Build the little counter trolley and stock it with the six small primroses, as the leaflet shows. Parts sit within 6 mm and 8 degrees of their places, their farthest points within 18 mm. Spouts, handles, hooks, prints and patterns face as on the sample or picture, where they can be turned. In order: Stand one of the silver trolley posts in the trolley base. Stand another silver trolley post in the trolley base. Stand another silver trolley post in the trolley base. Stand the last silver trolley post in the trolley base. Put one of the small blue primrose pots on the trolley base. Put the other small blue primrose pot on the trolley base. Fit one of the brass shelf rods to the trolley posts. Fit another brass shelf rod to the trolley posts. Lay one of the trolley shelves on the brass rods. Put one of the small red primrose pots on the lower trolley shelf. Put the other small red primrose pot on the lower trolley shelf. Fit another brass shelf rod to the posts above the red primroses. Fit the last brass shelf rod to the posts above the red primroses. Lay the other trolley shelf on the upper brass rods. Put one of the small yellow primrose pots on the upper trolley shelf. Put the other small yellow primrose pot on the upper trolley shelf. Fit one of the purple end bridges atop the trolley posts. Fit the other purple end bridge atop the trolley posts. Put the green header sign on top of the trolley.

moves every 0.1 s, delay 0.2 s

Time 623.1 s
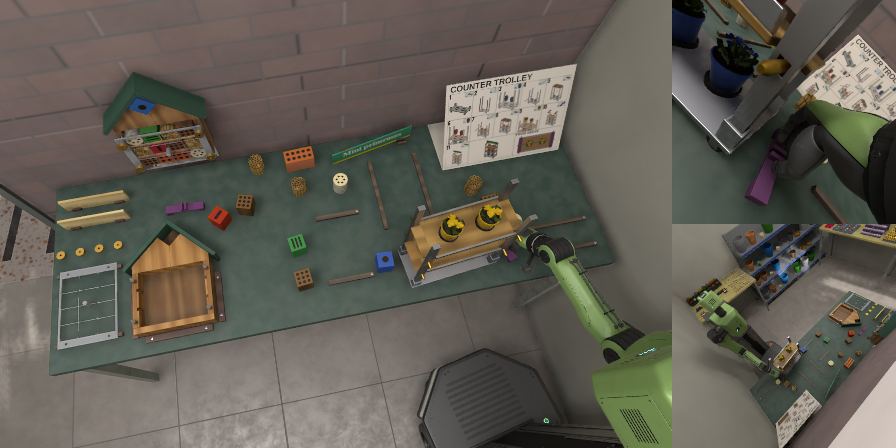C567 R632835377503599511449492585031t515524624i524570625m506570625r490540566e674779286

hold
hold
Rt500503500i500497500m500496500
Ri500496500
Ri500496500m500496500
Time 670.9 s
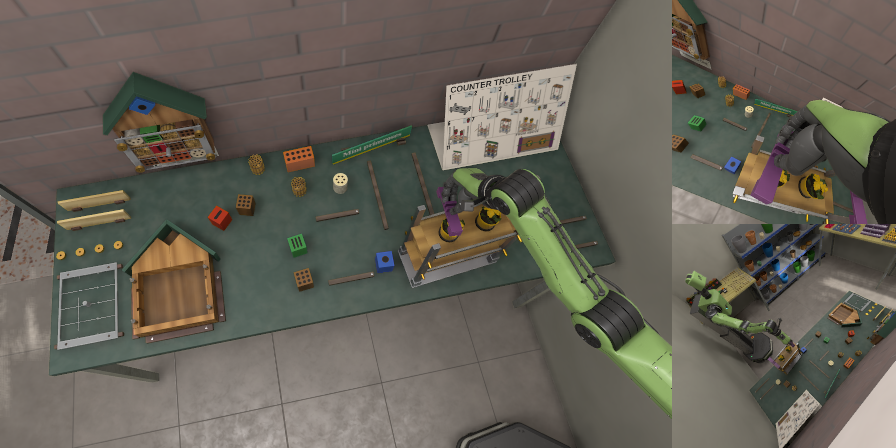C567 R564730359484598485484513598014t514534624i524563625m505562625r490536562e622706291

R484512492502490498500
R486511494502491498500
R491508496502494499500
R495505497501496500500
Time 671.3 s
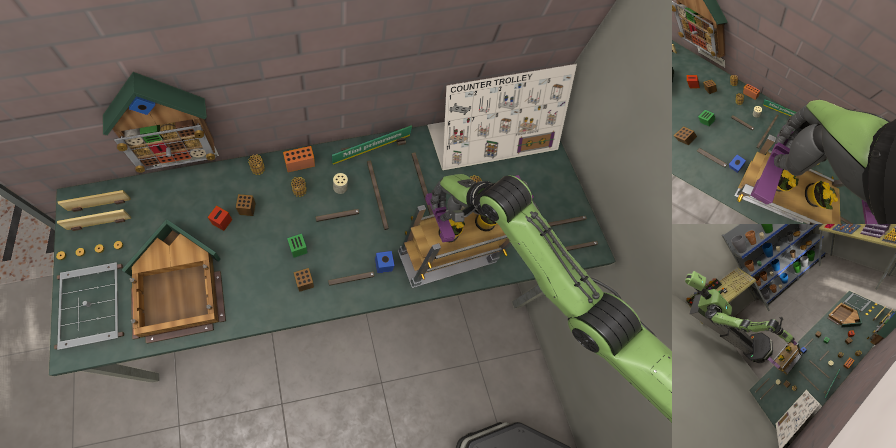C567 R558735356489598485471511595014t514534624i524563625m505562625r490536562e619705288

R498502499501498500500
hold
hold
hold
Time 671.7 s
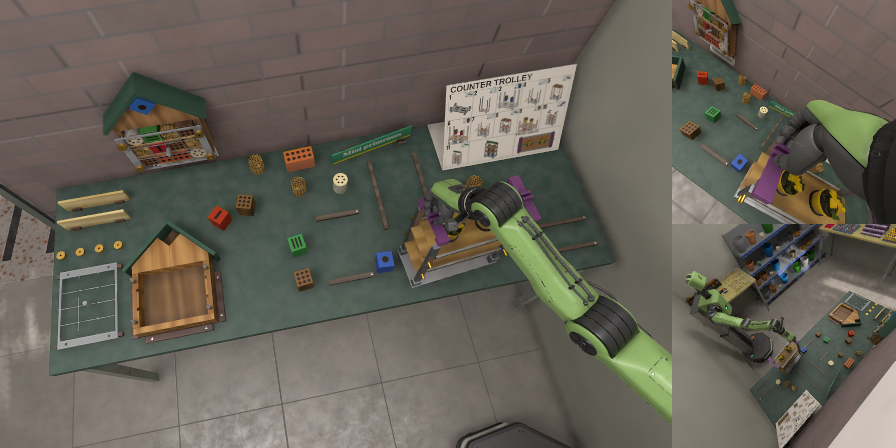C567 R556737356491599486466510594014t514534624i524563625m505562625r490536562e619706288

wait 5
R500499499
hold
R500500499
hold
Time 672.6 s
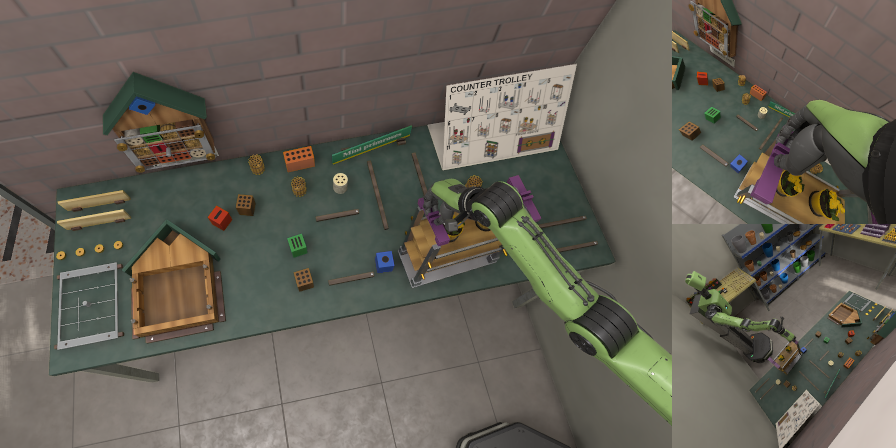C567 R556737356491599487467510594014t514534624i524563625m505562625r490536562e619706288

hold
R500502500
R499505500
R499507500499500500500
R499508500
R499507500500500500500
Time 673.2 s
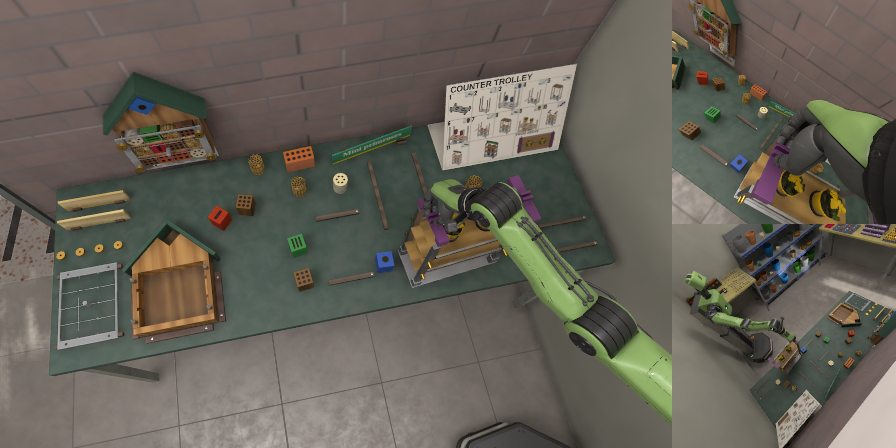C567 R556738356491599486467510594014t514534624i524563625m505562625r490536562e619706288

R499505499
R500504499501500500500
R500504499
R500504499501500500500
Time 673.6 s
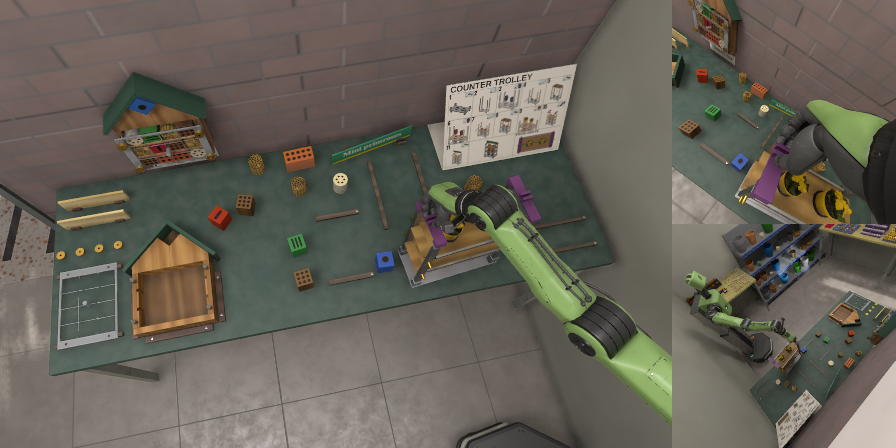C567 R556741356491599486467510594014t514534624i524563625m505562625r490536562e619707287

R500503499
R500502499501500500500
hold
R499501499
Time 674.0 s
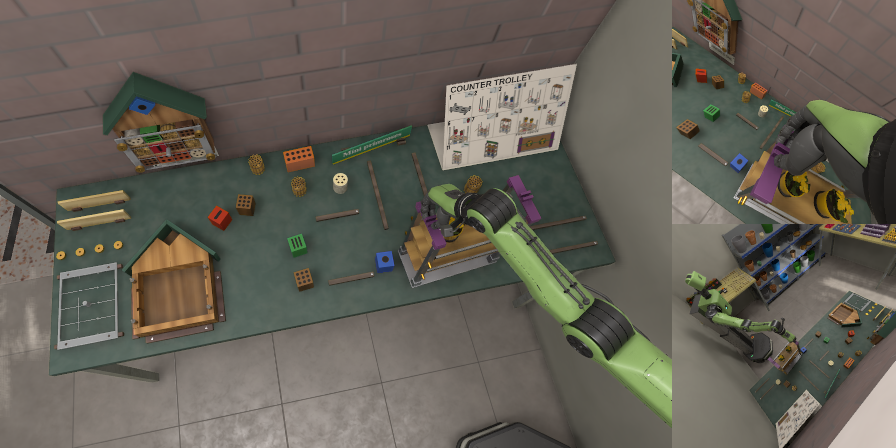C567 R556742355491599488467509594014t514534624i524563625m504562625r490536562e619710287

R499501499500500500500
R499501499501500500500
R499501499
R499501499
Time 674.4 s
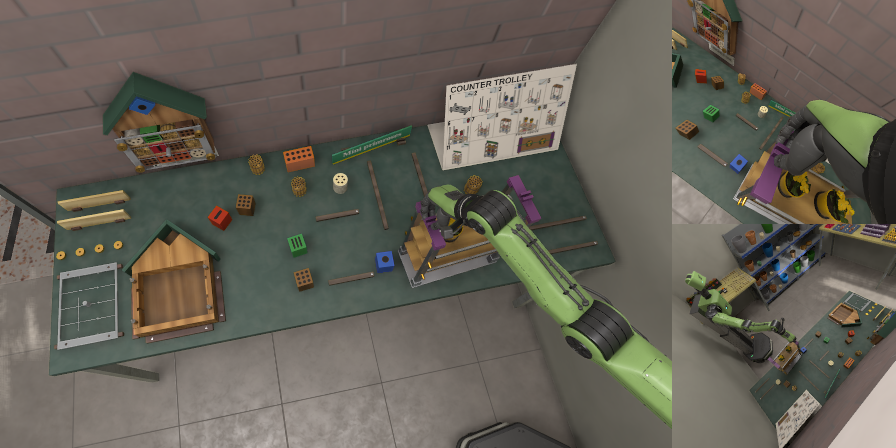C567 R556742355491599489467508594014t515534624i524563625m504562625r490536562e619712287

R499501499500500501500
hold
R499500499500500500500
R499500500
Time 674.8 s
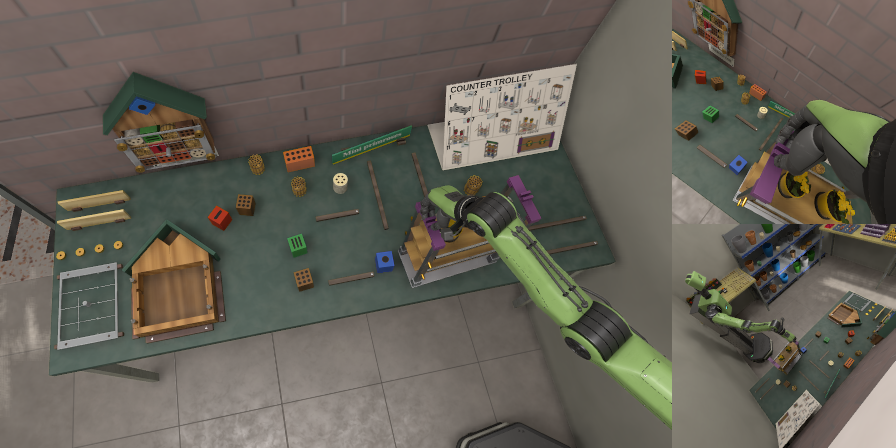C567 R555743355490599490467506594014t515534624i524563625m504562625r490536562e619713287

hold
hold
hold
hold
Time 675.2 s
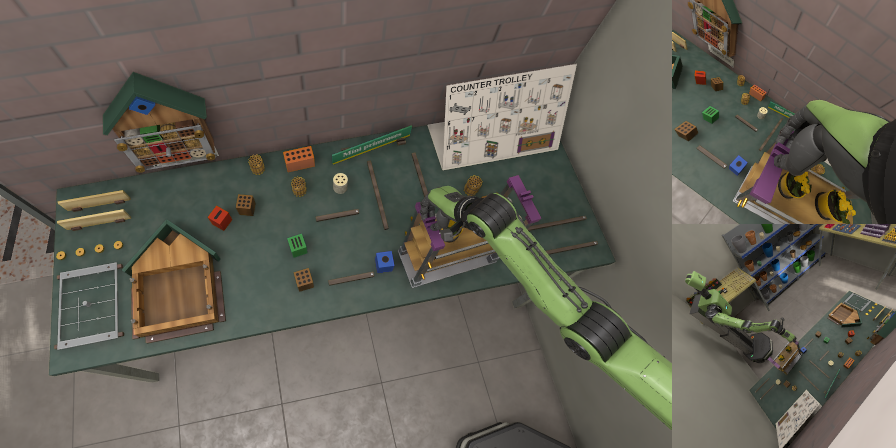C567 R555743355490599490467506594014t515533624i524563625m504562624r490536562e619713287

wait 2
R499500500499500500500
hold
R499501500499499499500
R499501500499499499500
hold
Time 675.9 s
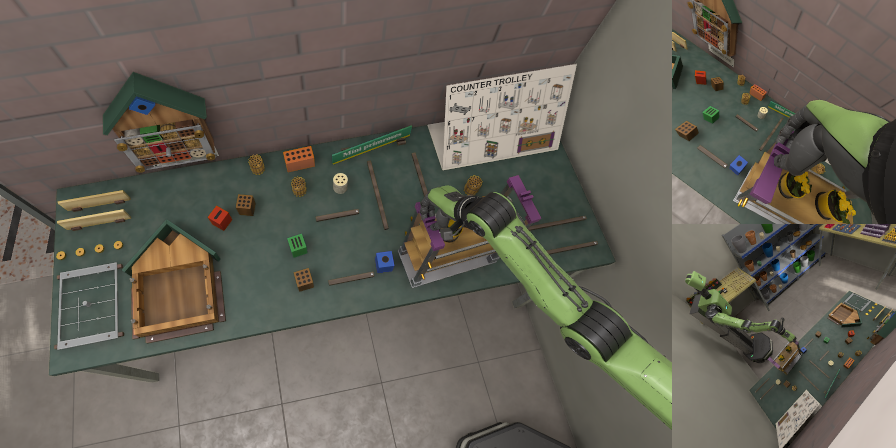C567 R555743355491599489466507594014t515533624i524563625m504562624r490536562e619711287

R499501501499500500500
hold
R499500501499499499500
R499500501498499499500
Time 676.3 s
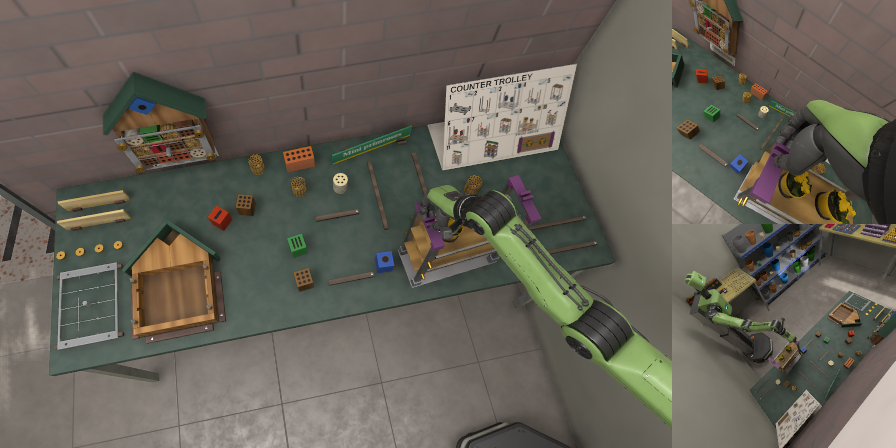C567 R555743355491599488466508594014t515533624i524563625m504562624r490536562e619710287

hold
R500501500
hold
R500502499501500500500
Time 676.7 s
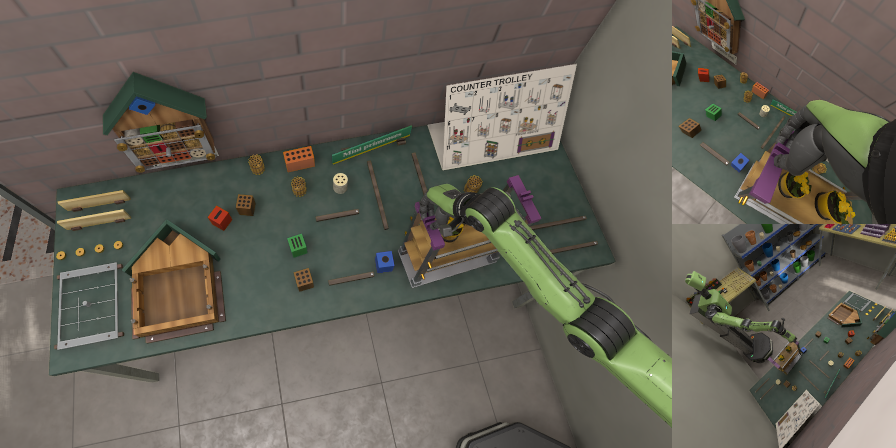C567 R555742355492599487465510593014t515533624i524563625m504562624r490536562e618707287

hold
hold
R499502500501500500500
R499502499
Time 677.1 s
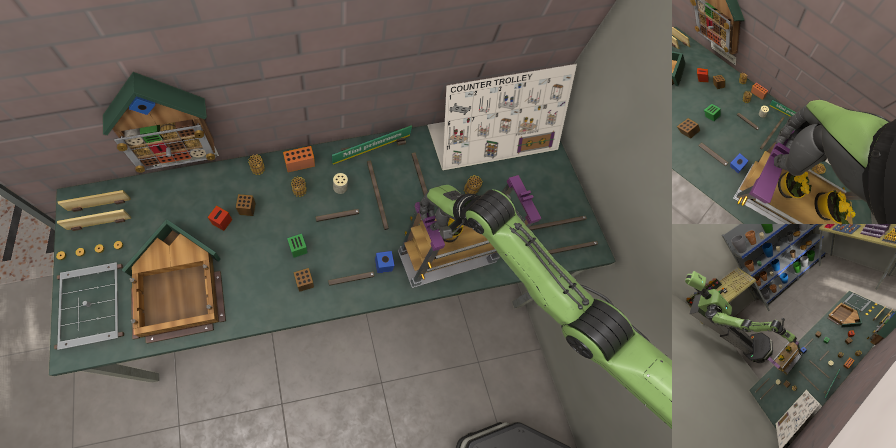C567 R555743355492599488466509593014t515533624i524563625m504562624r490536562e619709287

hold
R499502500500500500500
R500502499501500500500
R500502499501500500500
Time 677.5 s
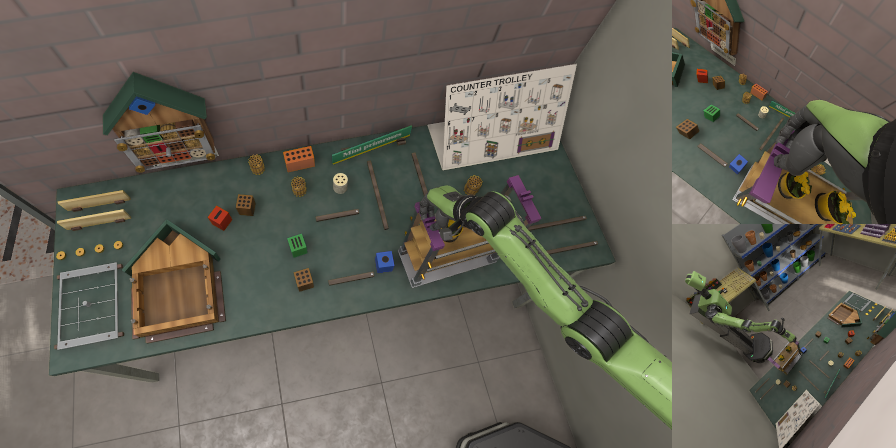C567 R555743355491599489465507594014t515533624i524563625m504561624r490536562e619711287

R500503500501500500500
hold
R499502500501500500500
R499503499
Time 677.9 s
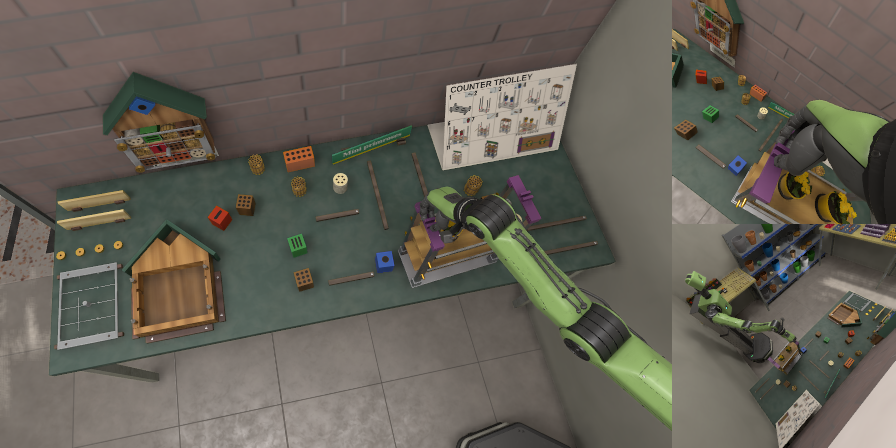C567 R555744355491599491465505594014t515533624i524562625m504561624r490536562e619714286

R500503499501500500500
hold
hold
hold
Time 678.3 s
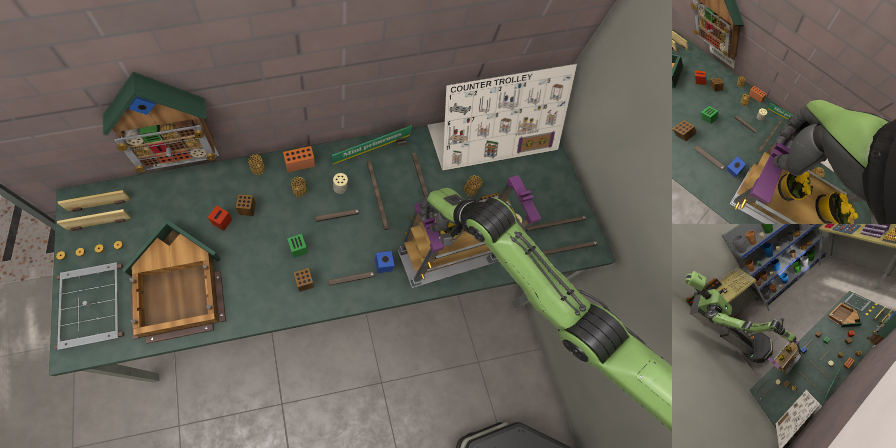C567 R555744355491599493465503594014t515533624i524562625m504561624r490536562e620716286

R499501500500500500500
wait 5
R500502500
R500504500
R500505500
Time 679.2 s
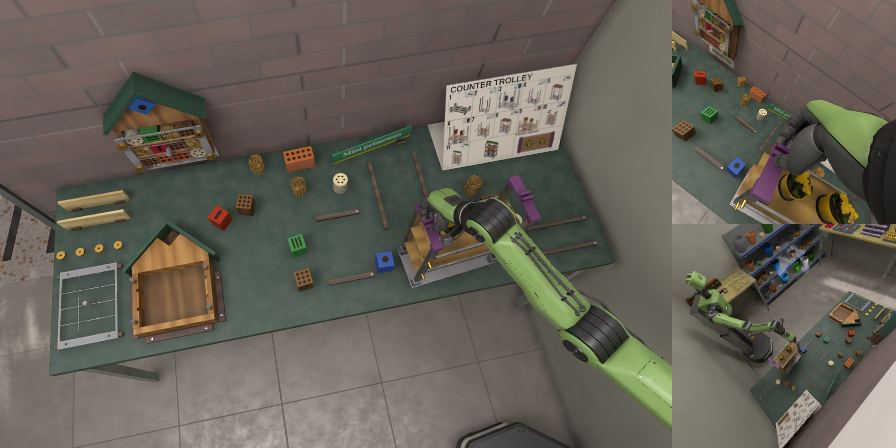C567 R555745355490599493465503594014t515533624i524562625m504561624r490536562e620717286

R500505500501500500500
hold
hold
R500501500499500499500
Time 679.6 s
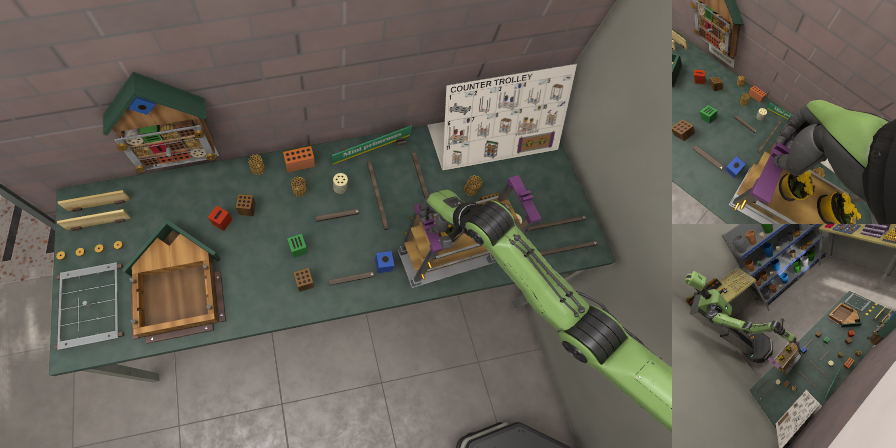C567 R555746355490599494465502594014t515533624i524563625m504561624r490536562e621718286

R499500500
hold
hold
hold
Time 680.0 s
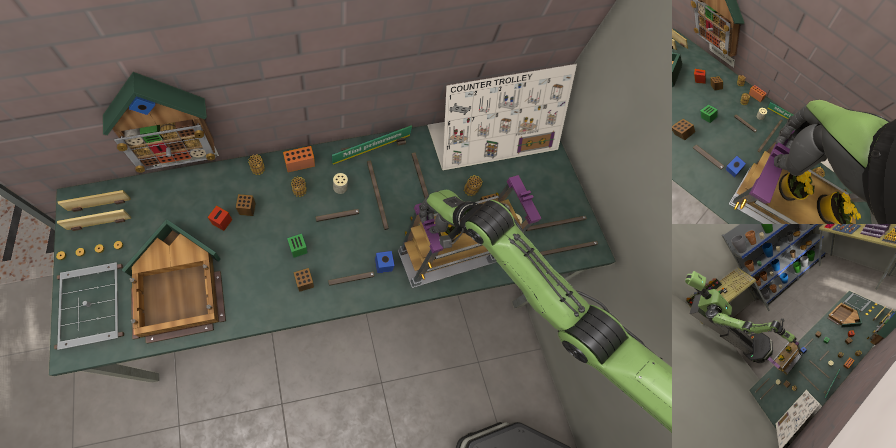C567 R555746355491599493465503594014t515533624i524562625m504561624r490536562e620717286

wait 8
Rt497497499i500508499m500509499
Rt495482498m501508498
Ri499508499m501508498
R500500500500500500500t497485499i500511500m500510500
R500500500t500501501i499506501m499505502
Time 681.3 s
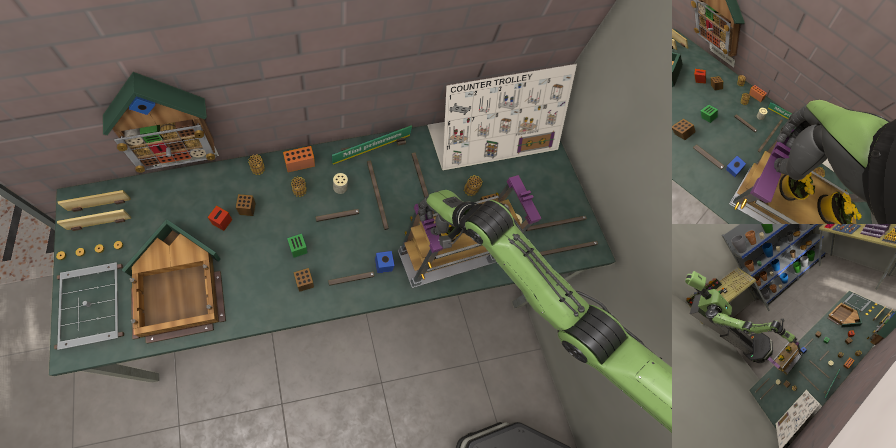C567 R555746355491599493465503594034t511520623i523570624m505569622r490536562e620717286

Rt501508501i499502501m499502502
Rt501509501i498498501m499498503
Rm499496503
Rm499494502
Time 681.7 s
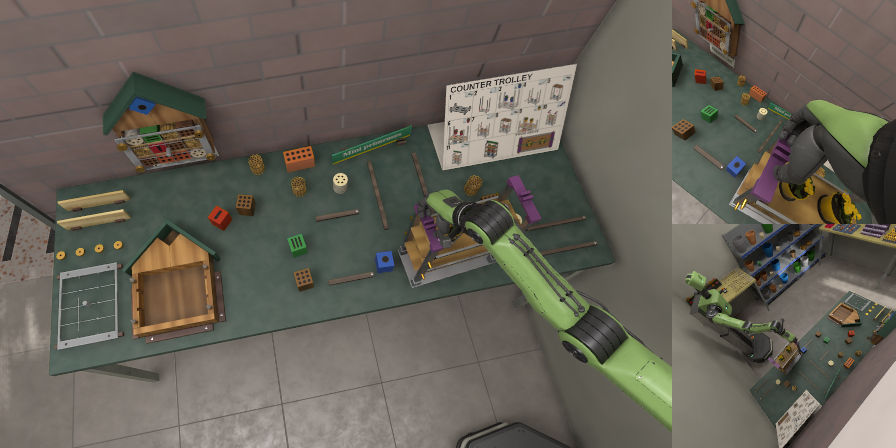C567 R555746355491599494465503594036t511523624i522575625m504573624r490536562e620717286

Rm500496502
Rm500500501
Rm501505500
R499502500m501508498
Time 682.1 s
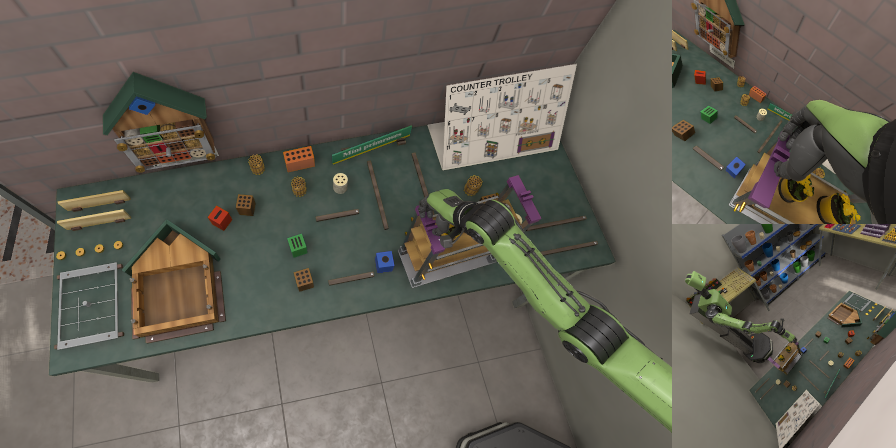C567 R555746355491599494465502594031t511525624i521574625m504568626r490536562e620717286

R499498500m501508498
R500491500m501508497
R500482500m500501499
R501476500499499500500m499497501
R500471498499498500500m499495502
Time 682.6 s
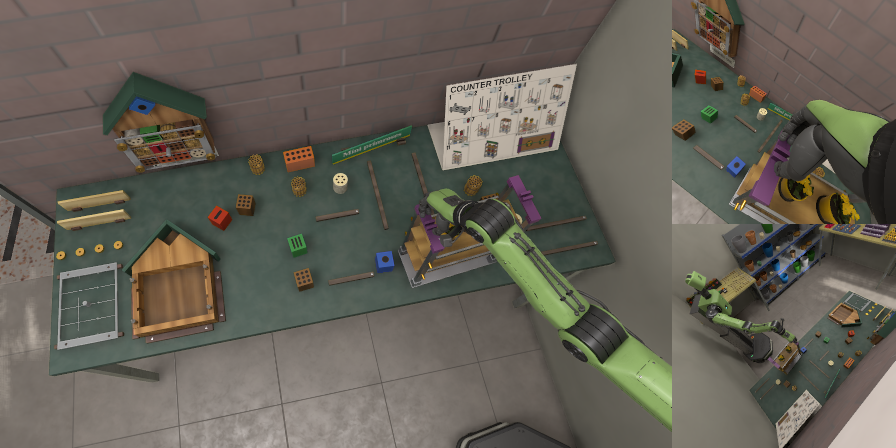C567 R555745355491599493465503594035t511525624i521574625m505577624r490536562e620717286

R497469493498497499500
R490478480494494497500m500498501
R484489467491491494500
R481495459491489492500
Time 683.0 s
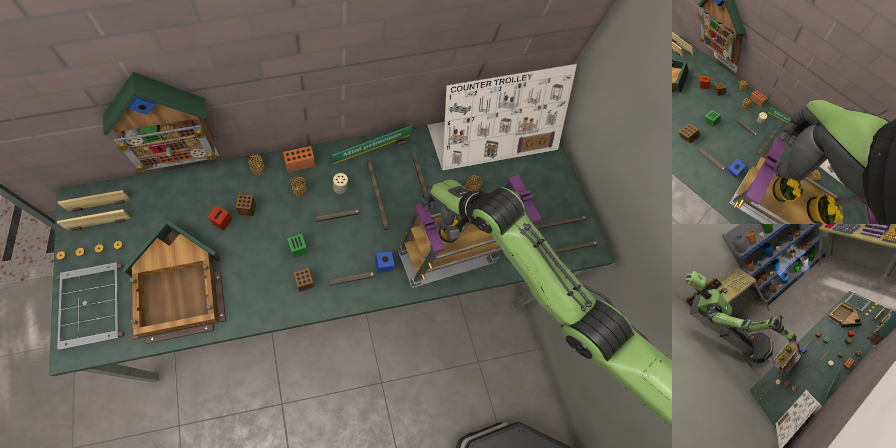C567 R555732353492599490461506592033t511525624i521574625m504573625r490536562e617706286

R481495457491488492500
R482495456491488492500
R484494455492488492500
R485493454493488493500
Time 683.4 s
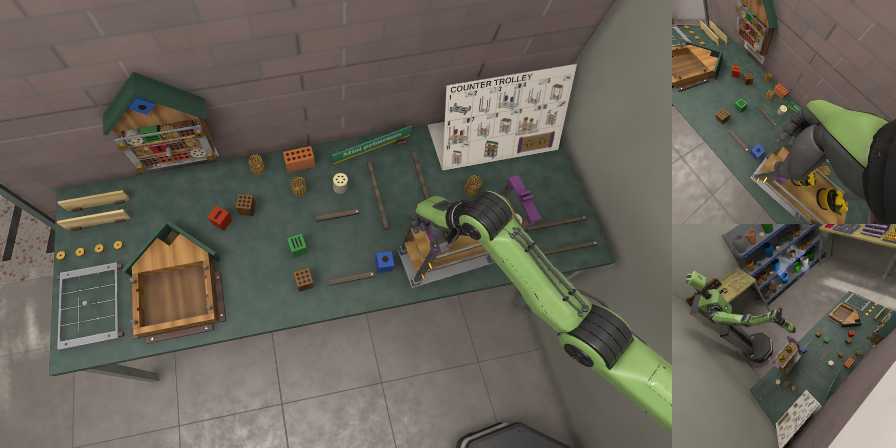C567 R547729335505597476449523583033t511525624i521574625m504572625r490536562e610697280

R485492454494487493500
R486492453494487493500
R487491452495487493500
R489491452496487493500
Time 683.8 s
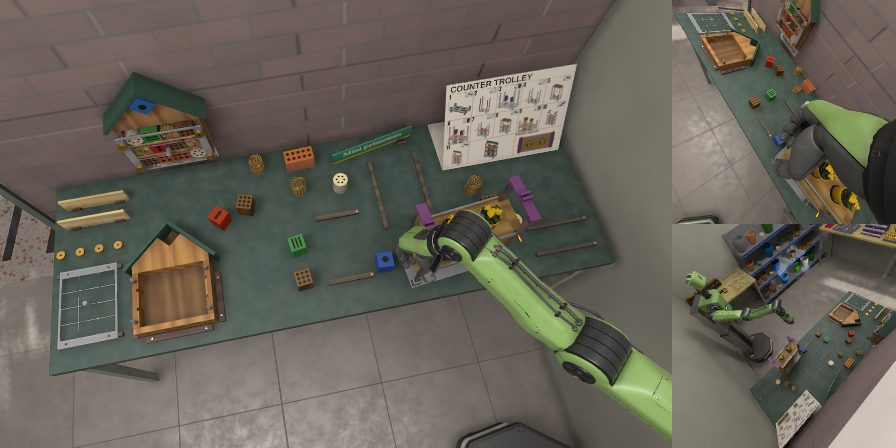C567 R541726316521593469438537569033t511525624i521574625m504572625r490536562e604690273

R490491451496487493500
R491490451496487493500
R492490450497487493500e491473475
R493490449498487494500e490482475
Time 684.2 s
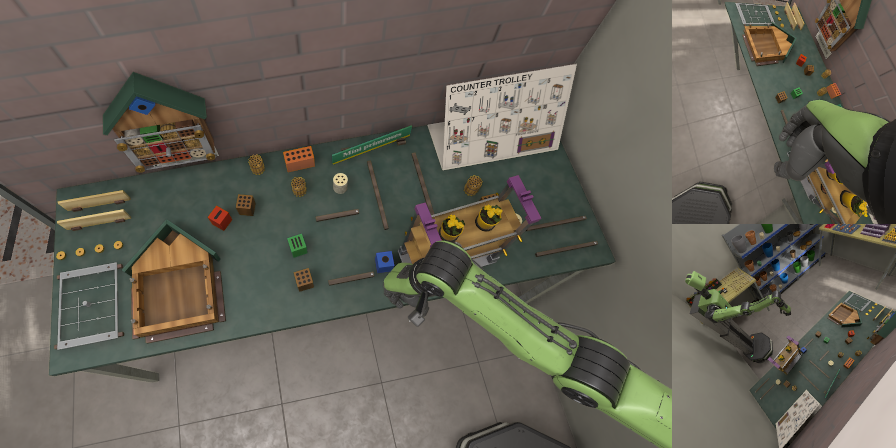C567 R536722295536588469430548553033t511525624i521574625m504572625r490536562e598684263

R494490449499487494500e489495474
R495491449499487494500e489501474
R495492449499488495500
R496494450500488495500
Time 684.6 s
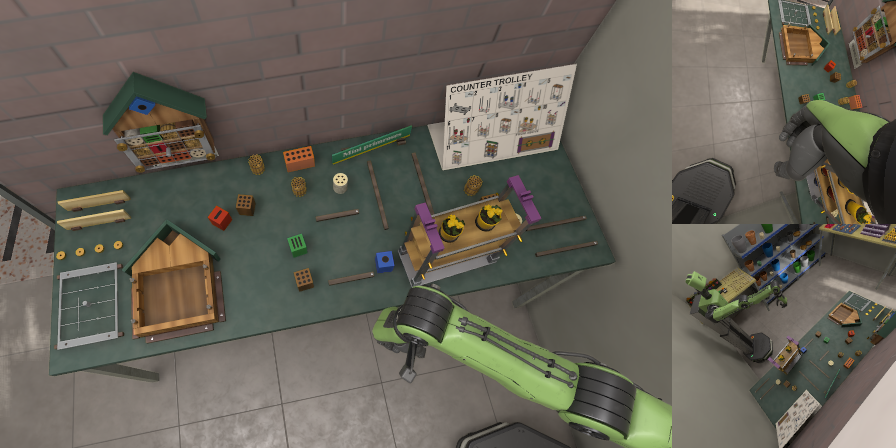C567 R533718274550583475426556538033t511525624i521574625m504572625r490536562e594678252

R497495453500489496500
R498495460500491497500
R499497468500493498500
R499498479500495499500
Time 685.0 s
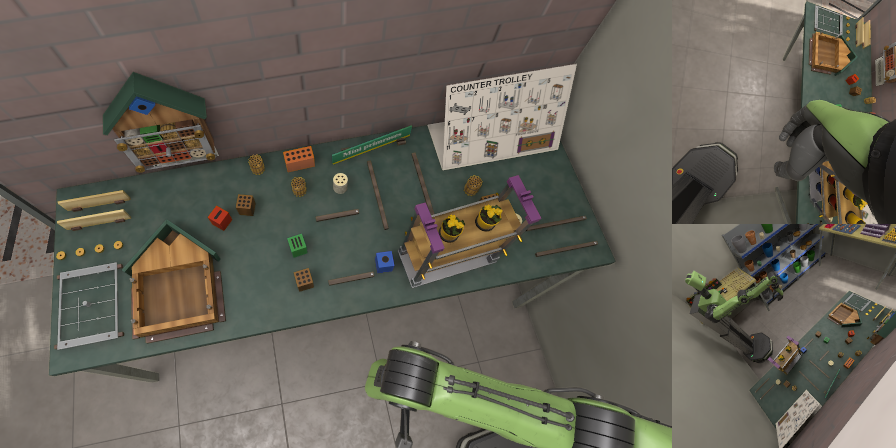C567 R532715255558580483425560526033t511525624i521574625m504572625r490536562e591677243

R499499488500497500500
R500500495
hold
R501500500500500500500
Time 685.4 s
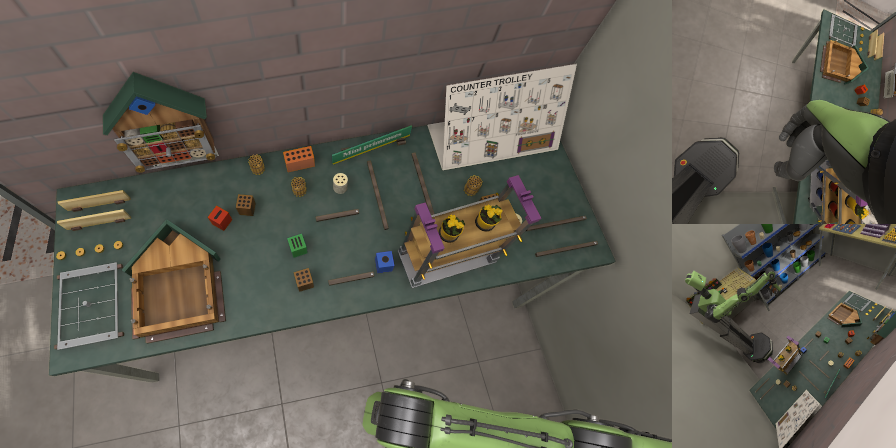C567 R531714245561579489424562520033t511525624i521574625m504572625r490536562e590678237

hold
hold
R500495500e500496500
R500488500e500489500
R500479500e500481500
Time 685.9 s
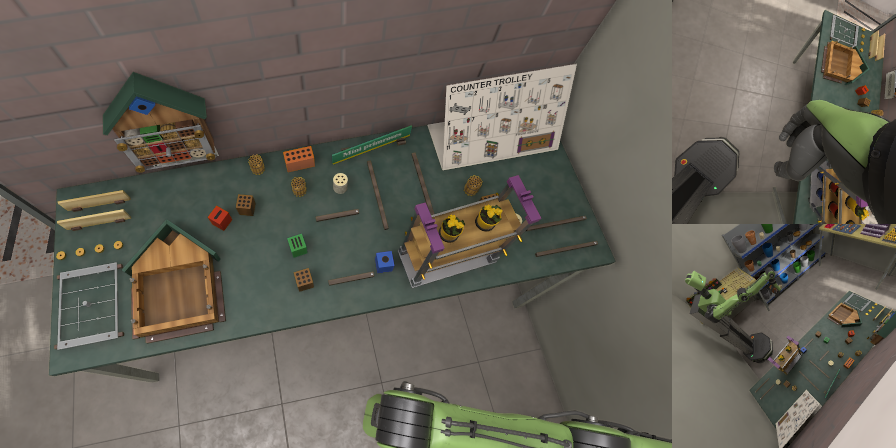C567 R531714245561578488424562520033t511525624i521574625m504572625r490536562e590677237

R500474500e500476500
R500474500e500475500
R500476500e500476500
R499477500e500477500
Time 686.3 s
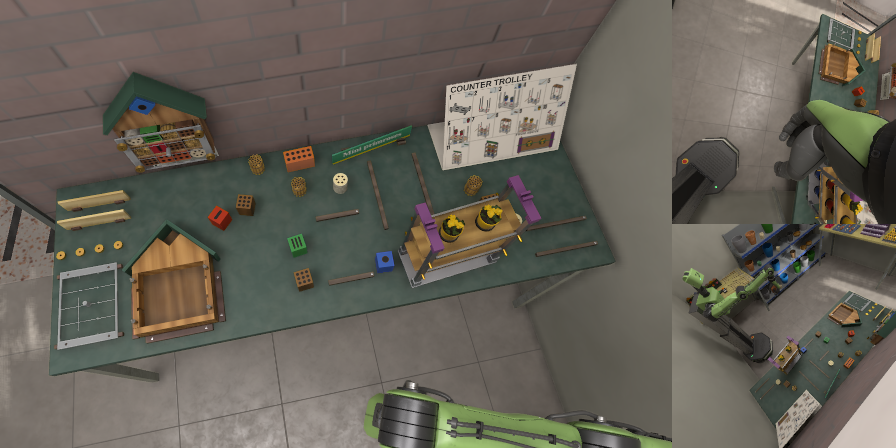C567 R531704245561579489424561520033t511525624i521574625m504572625r490536562e590668237

R499478500e500478500
R499482500e500480500
R500490500e499486500
hold
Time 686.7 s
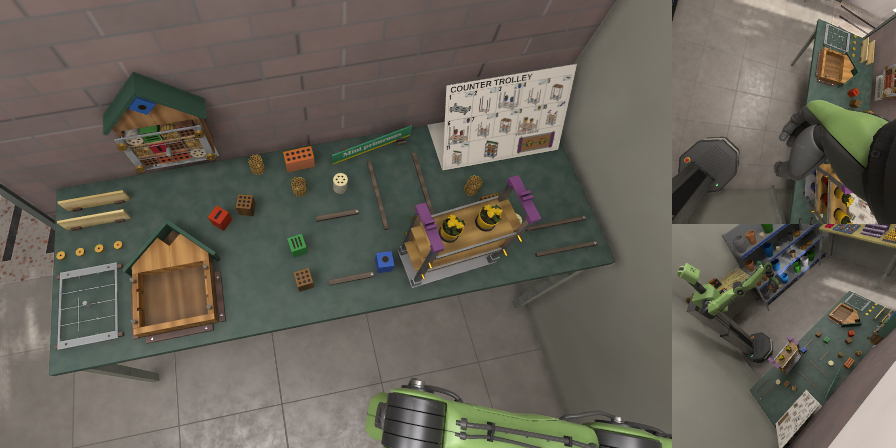C567 R531694245561579489424562520033t511525624i521574625m504572625r490536562e590658237

hold
hold
hold
hold
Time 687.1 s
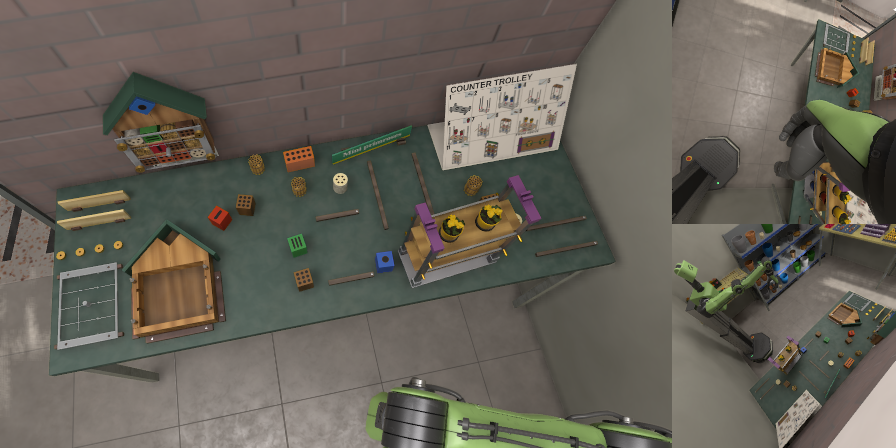C567 R531693245561578488424562520033t511525624i521574625m504572625r490536562e590657237

B501500498
B506500491
B512500481
B519500471
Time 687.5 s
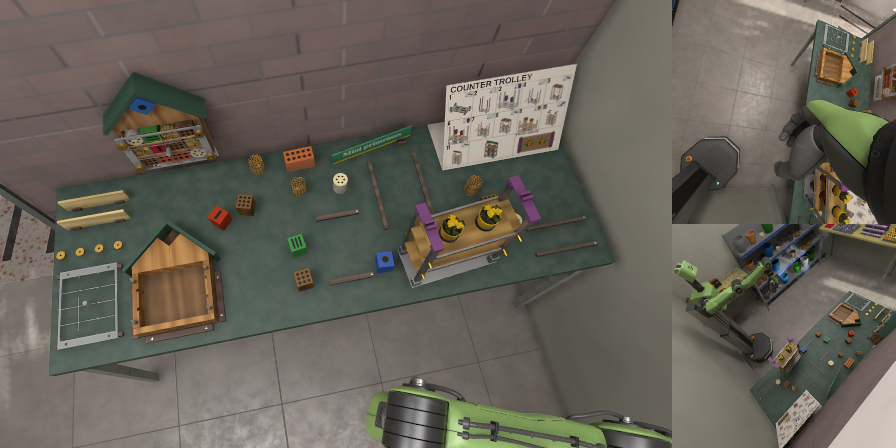C567 R531693246561579488424562520033t511525624i521574625m504572625r490536562e590657238

R498502504 B525499462
B531499453
B535498447
B540498440
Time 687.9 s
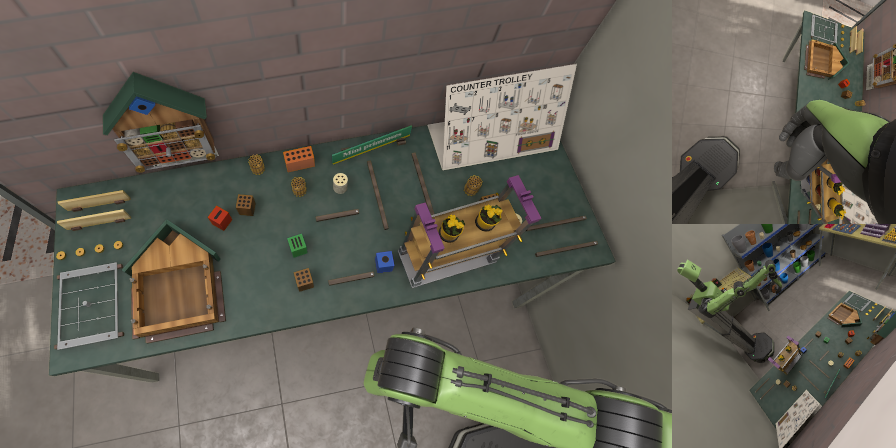C567 R531693263559579483426562527033t511525624i521574625m504572625r490536562e588657247

B544497434
B548497429
R500501503 B550496425
B552496421
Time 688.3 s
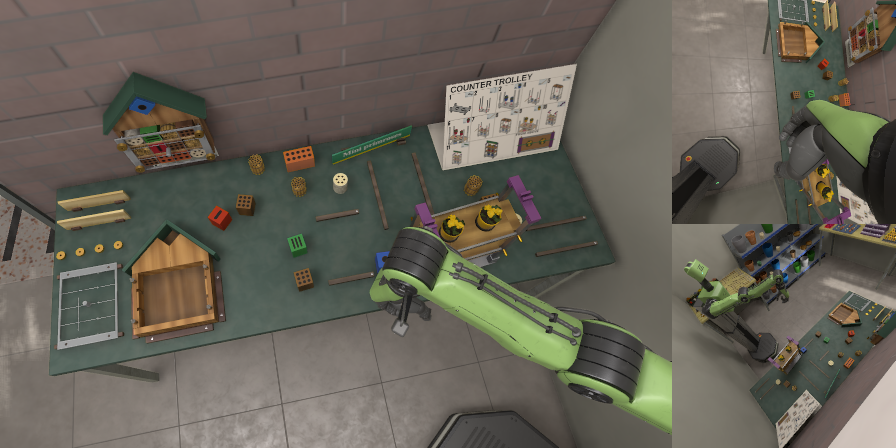C567 R535693301554579470434562542033t511525624i521574625m504572625r490536562e588657275

B554496419
B555496420
B555496418
B553496419
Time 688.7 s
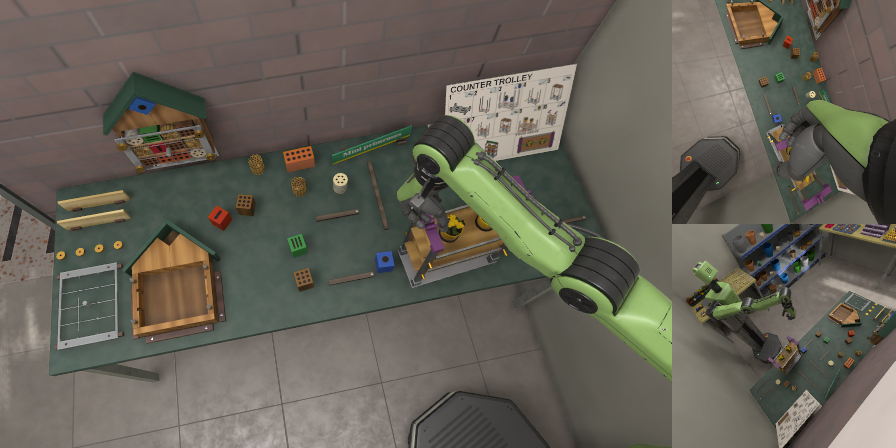C567 R547693337547578460444562555033t511525624i521574625m504572625r490536562e593657297

B552496422
B550496426
B547496430
B543497435
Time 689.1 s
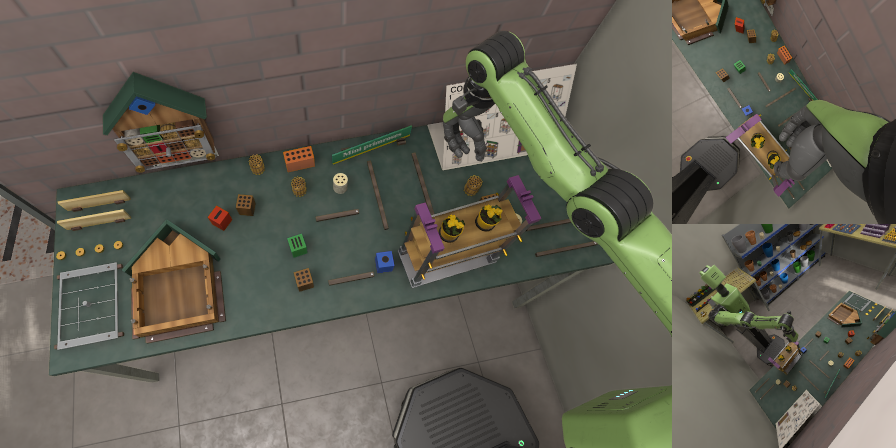C567 R573693378535578448461562568033t511525624i521574625m504572625r490536562e608657331

B539497443
B534497450
R499499498 B529498458
B524498467
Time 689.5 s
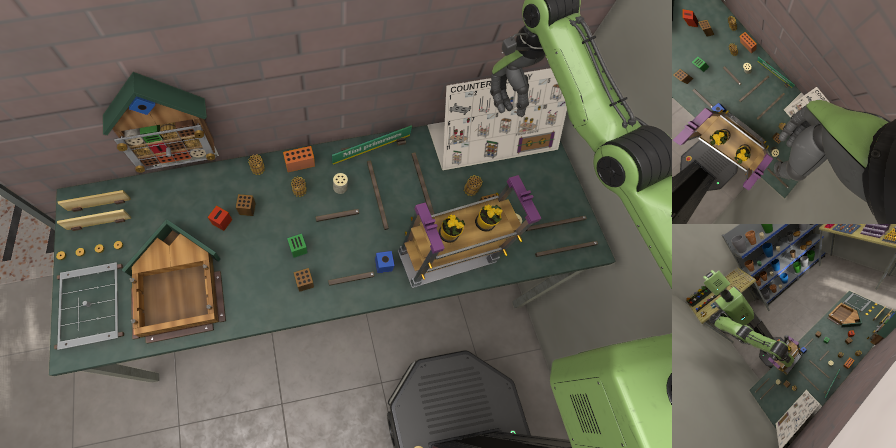C567 R597693402524578443474562574033t511525624i521574625m504572625r490536562e623657348

B518499475
B511499484
R498499497 B505499492
B507499496
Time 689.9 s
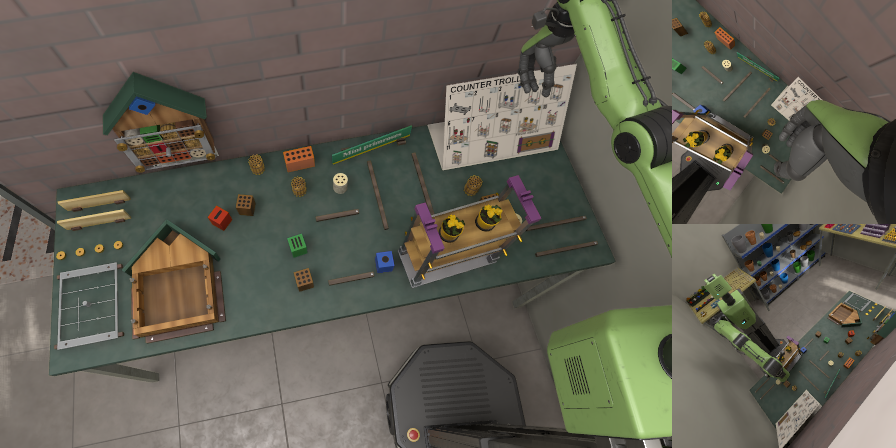C567 R607693410520578441479562576033t511525624i521574625m504572625r490536562e629657354

B517499497
B532499500
R501503507 B545499504
B554500506
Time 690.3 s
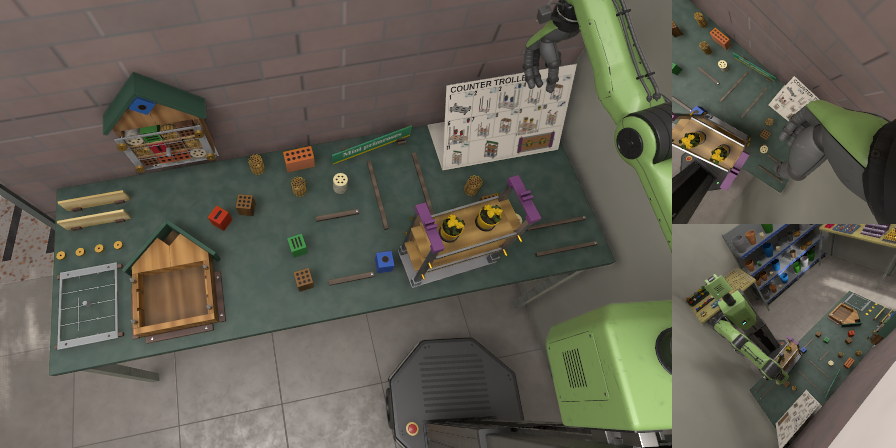C567 R609692415519579442481561577033t511525624i521574625m504572625r490536562e630657362

B560500507
B561500506
B558500505
B552501505
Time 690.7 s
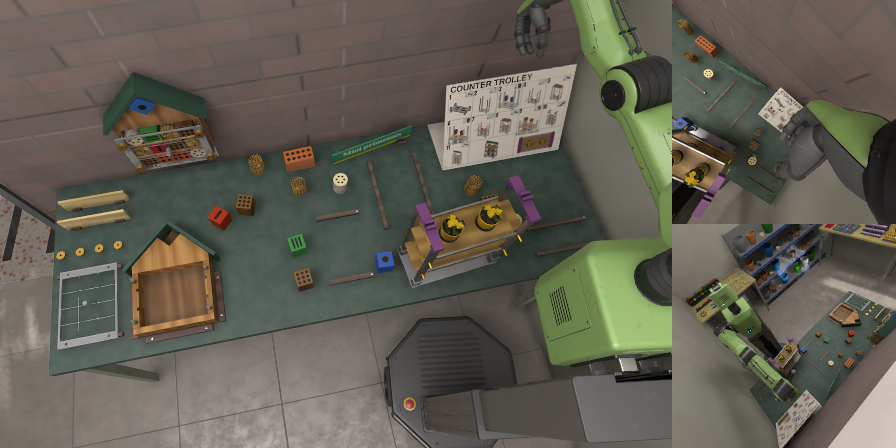C567 R608694440519578441481562576033t511525624i521574625m504572625r490536562e629657380

B542501506
B529501504
B514501502
B503501504
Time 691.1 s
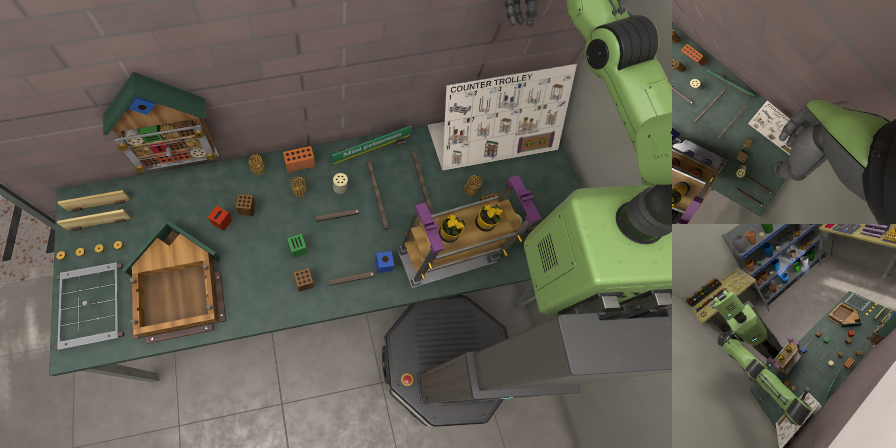C567 R606694462520578441480562576033t511525624i521574625m504572625r490536562e627657405

B499501508
B499501515
B500501524
B500501533
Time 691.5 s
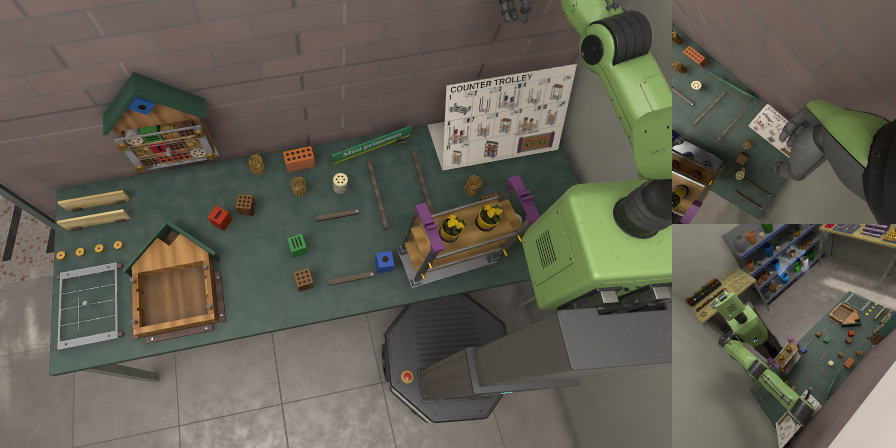C567 R601692460521579442478562576033t511525624i521574625m504572625r490536562e624657406

R497501502 B501501541
B500501548
B500501555
B500501561
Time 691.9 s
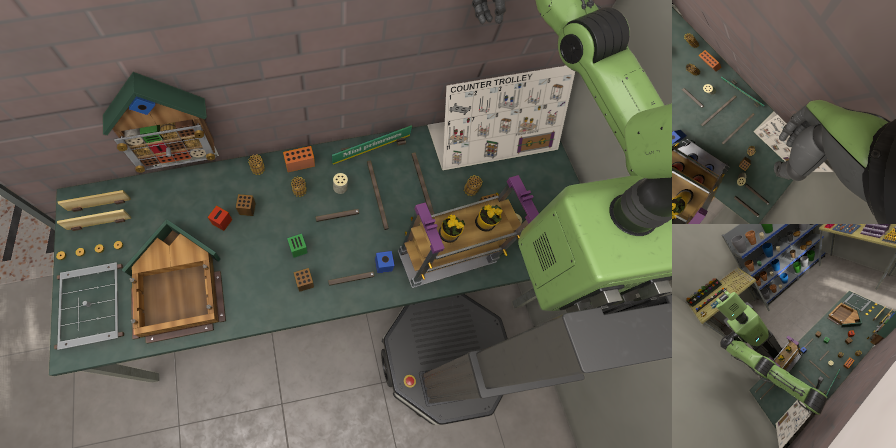C567 R586693460527578444471562573033t511525624i521574625m504572625r490536562e616657407

R499500500 B500501567
B500501572
B500501576
B500501579
